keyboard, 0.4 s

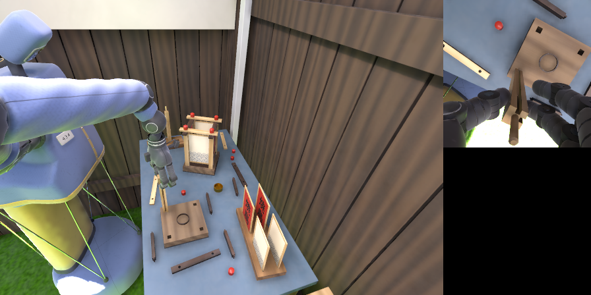R -200 626 614, -1 100 2, 65 2 -76, 20, tips 0 -20 177, 15 29 178, -15 16 178. Base. Camera 1626, 3 60 80, 100 -5 0

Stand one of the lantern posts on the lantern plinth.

> f1 x1 thumb 0 -6 1 middle 0 11 4
